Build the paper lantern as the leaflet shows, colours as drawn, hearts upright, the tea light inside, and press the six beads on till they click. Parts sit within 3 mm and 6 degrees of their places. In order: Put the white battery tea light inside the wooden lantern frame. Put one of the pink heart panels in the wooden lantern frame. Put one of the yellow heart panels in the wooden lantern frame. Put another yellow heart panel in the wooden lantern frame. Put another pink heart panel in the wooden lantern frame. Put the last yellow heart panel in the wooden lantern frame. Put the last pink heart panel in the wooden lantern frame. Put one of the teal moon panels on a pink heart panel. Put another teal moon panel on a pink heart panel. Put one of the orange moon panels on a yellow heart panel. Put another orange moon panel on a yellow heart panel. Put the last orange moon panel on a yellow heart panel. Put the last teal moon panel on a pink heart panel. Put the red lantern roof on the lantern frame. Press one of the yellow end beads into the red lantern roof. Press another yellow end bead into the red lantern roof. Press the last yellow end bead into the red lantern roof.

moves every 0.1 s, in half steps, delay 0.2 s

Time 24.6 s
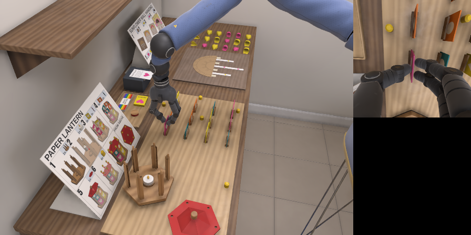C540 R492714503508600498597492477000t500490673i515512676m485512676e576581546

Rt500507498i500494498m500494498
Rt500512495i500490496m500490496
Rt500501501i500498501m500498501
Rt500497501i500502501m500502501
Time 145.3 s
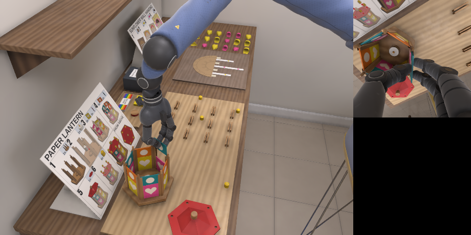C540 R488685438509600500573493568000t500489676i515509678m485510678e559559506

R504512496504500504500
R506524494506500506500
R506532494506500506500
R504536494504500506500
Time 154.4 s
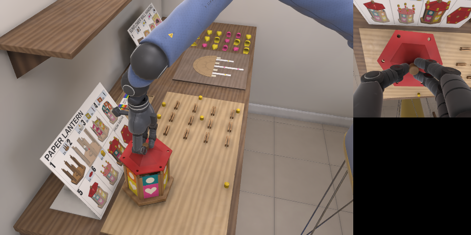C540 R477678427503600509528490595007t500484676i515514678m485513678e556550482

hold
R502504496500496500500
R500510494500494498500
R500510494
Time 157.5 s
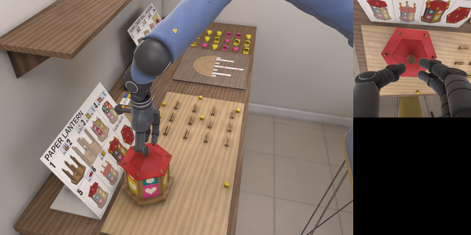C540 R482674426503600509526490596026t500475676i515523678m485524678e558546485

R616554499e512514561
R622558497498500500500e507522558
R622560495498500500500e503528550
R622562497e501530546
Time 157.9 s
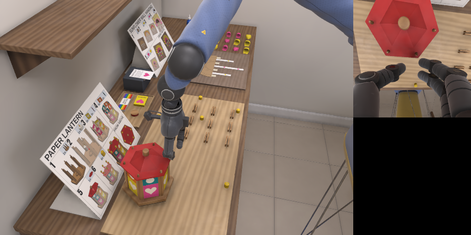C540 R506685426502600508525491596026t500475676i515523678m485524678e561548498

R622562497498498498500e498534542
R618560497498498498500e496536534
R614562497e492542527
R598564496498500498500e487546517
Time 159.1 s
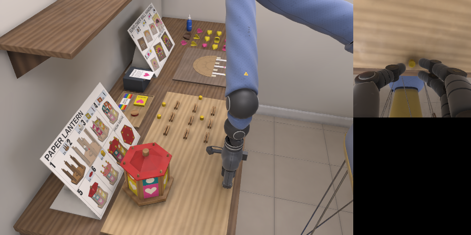C540 R549719426502600506524494597026t500475676i515523678m485524678e556568507

R502506496t500501500i500499500m500499500
R502520496t500510497i500492498m500492498
R500530496t500503499i500498499m500497499
R500532496t500512496i500490497m500490497
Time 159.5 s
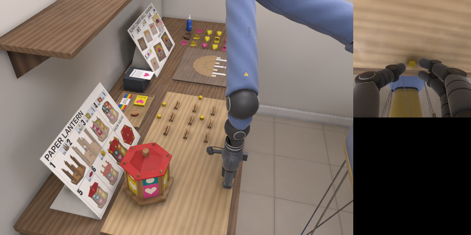C540 R549721426502600506524494597023t500477676i515521677m485522678e555570506

R502522498t500500501i500500501m500500501
Rt500507498i500494499m500494499
R502500498t500492503i500506502m500505502
Rt500493503
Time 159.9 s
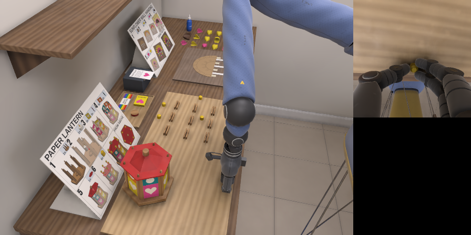C540 R549727426502600506524494597011t500483674i515516676m485517677e553575506

Rt500492503i500506502
Rt500493503m500503501
Rt500493502
R502504498
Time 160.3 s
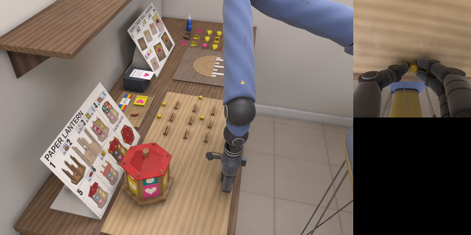C540 R549726426502600506524494597019t500480675i515521678m485521678e553574506

Rt500492503
hold
R502504496500500500500t500491503
Rt500491503
hold
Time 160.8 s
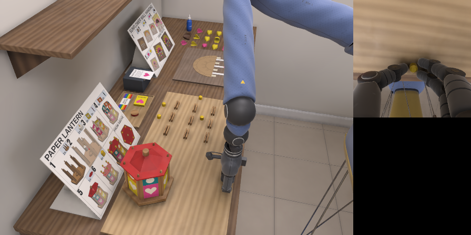C540 R549726426501600506524494597019t500480675i515522678m485521678e553575506

Rt500501502i500495500m500495500
Rt500502501
Rt500503501i500494500m500495500
Rt500503501i500494500m500495500
Rt500503501i500494500m500495500
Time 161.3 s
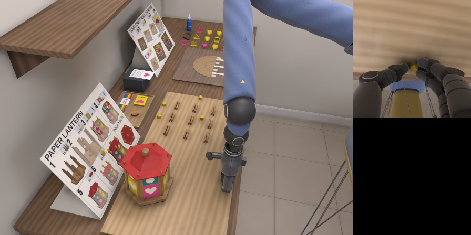C540 R549726425501600505524495597013t500482676i515518678m485517678e553575506

Rt500504501i500494500m500495500
Rt500499500i500499499m500499499
Rt500503499i500498499m500498499
Rt500506497i500496498m500496498
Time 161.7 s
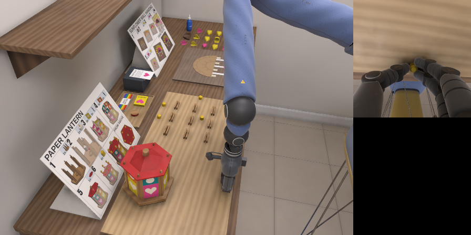C540 R549726425501600505524495597007t500484677i515513679m485514679e553575507

Rt500508497i500494498m500495498
Rm500495498
hold
hold
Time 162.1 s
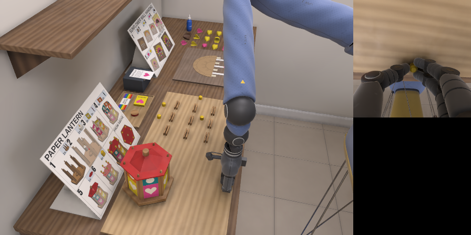C540 R549726425501600505524495597006t500485676i515512678m485513678e553575507

R502484502
R500460502502498500500
R486426501502496500500e522438507
R468404500502492500500e528426506
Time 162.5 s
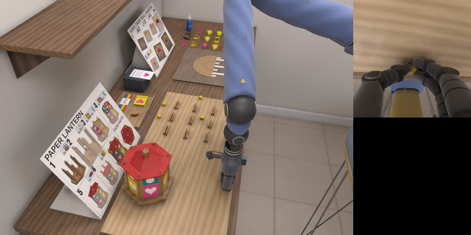C540 R549723426501600506523494597004t500486676i515511678m485513678e555572507

R444400501502486500500m500494498e531426508
R422410505502480500500e528436502
R406420506502476498500e522448493
R398430506502474498500i500499500e515458487
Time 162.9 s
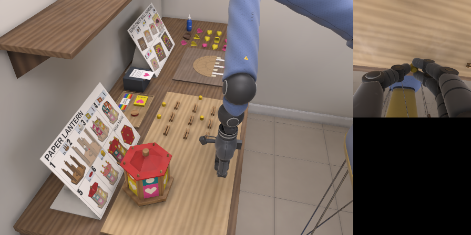C540 R537703427500600506514494599003t500486675i515509677m485513678e561556508

R394434506502474500500m500493497e511462479
R396438508502474502500e506466474
R398440508502474502500i500499499e504470468
R402446506502476500500t500506498e498478464
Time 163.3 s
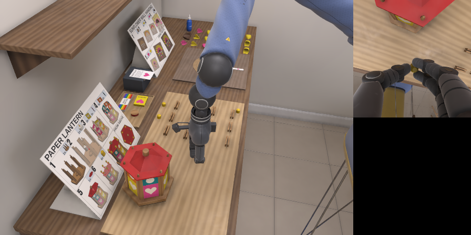C540 R514688429500600507494493600003t500486675i515509677m485513678e564547503

R418470505502480500500e492492466
R440496504502486502500
R470520500500492502500
R492530500
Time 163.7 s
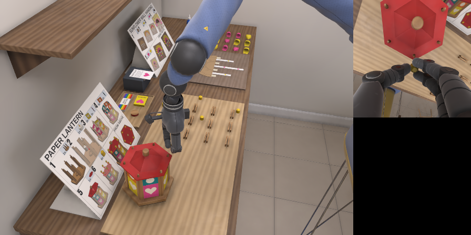C540 R497682430499600508479492597003t500486676i515510677m485513678e563544496

R502522500
hold
R502498496
R502498496
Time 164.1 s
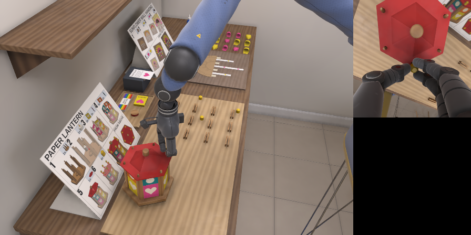C540 R495686430499600508478492597003t500486676i515510677m485513678e561547496

hold
hold
R502500496500500502500
R502504494498498504500
R502508496
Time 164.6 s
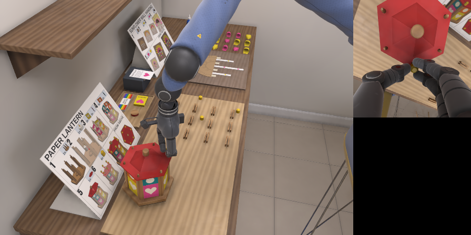C540 R495686430498600508478492597003t500486676i515510677m485513678e561547496

R502510498
R502512498
R502512496
R502510498
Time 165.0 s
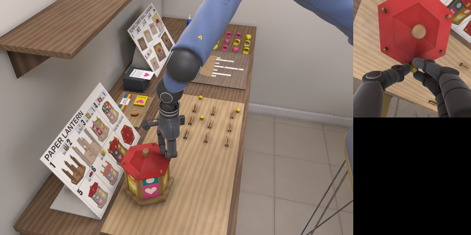C540 R495688430497600507477493597003t500486676i515510677m485513678e561548497

R502506498
hold
hold
R502500498
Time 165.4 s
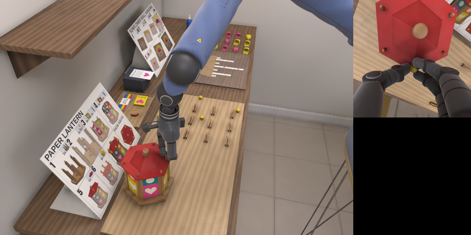C540 R495690430497600507477493597003t500487675i515510677m485514678e560549497

R502496498
hold
hold
hold
hold
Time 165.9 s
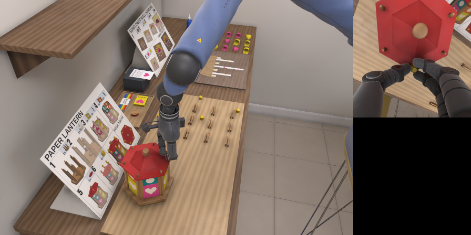C540 R495690430497600507477493597003t500486676i515511677m485514678e560549497

R502494496
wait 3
Rt500503499i500499500m500496499
Rt500499500i500499500m500499500
Rt500498500i500501500m500501500
R502496498t500497500i500503500m500503500
Rt500496500i500504500m500504500
Rt500494500i500509499m500507499
Ri500510500m500506500
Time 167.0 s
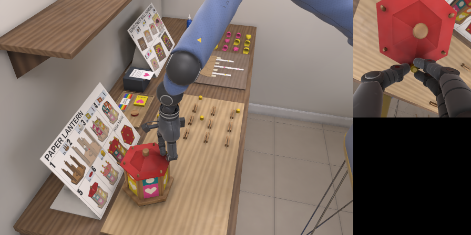C540 R495690430497600507477493597010t500483676i515513678m485517678e560549497

Rt500496501i500510500
Ri500504501m500501501
Ri500500501
R502486498t500499500i500498500m500499500
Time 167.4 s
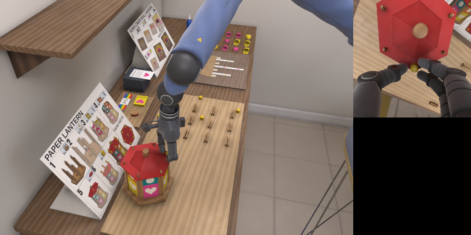C540 R495690430497600507477493597023t500478677i515523678m485522678e560549497

R502462498
R500446506500502500500
R499442520
R495462546500504500500
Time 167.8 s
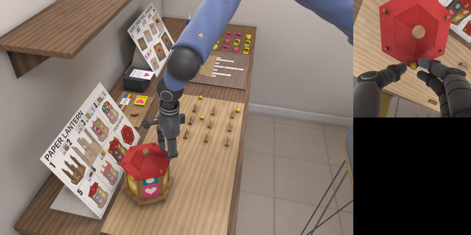C540 R495683430497600507478493597022t500477677i515522678m485522678e563545498

R491498581500510498500e517504545
R488528607500512498500
R487542617500512500500e509548580
R487548619500512500500e507568592
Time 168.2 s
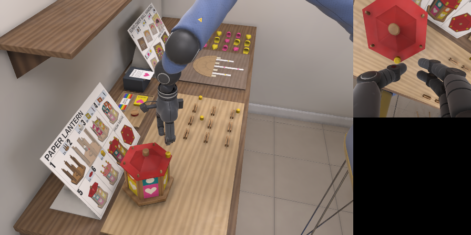C540 R493681447498600506483493598022t500477677i515522678m485522678e567544508

R487548619500512500500e509576590
R487546619500512500500e513578585
R489546619502512500500e516564571
R487548617502512500500e516570567
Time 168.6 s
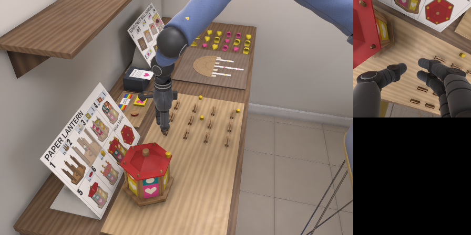C540 R490692474499600506492494600022t500477677i515522678m485522678e570559528

R487548619502512500500e518574565
R487548619502512500500
R487548619502512502500
R487546613500512502500
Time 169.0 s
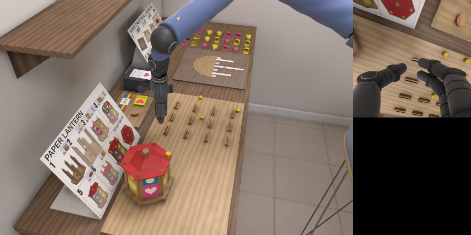C540 R486704500501600506501494600022t500477677i515522678m485522678e574572542

R488548609500512500500e514568541
R491544583502508500500e510564531
R497544544502504502500
R499528512502502502500
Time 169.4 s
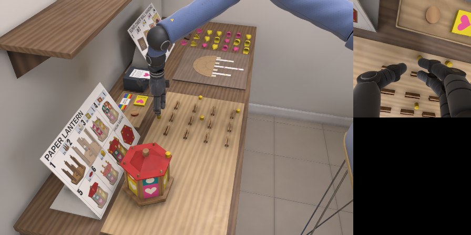C540 R484715524502600505509495599022t500477677i515522678m485522678e578584550

R502512498
hold
R502496498
hold
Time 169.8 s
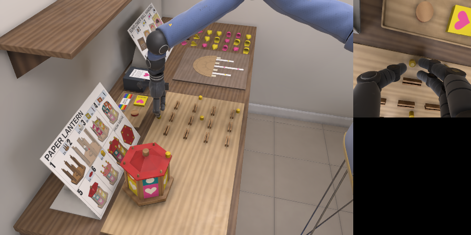C540 R483719525501600506510494599022t500477677i515522678m485522678e578586550

hold
R502512496
R502526496
R502532498
